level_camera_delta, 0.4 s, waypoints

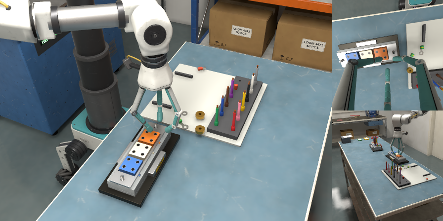R -51 664 677, -1 100 0, 90 1 44, 37, tips 0 -25 199, 21 12 199, -22 13 199. Base. Camera 754, -3 67 74, 100 5 0

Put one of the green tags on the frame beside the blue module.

R537519562501404500485t500505499i494497499m506497499 B500500500
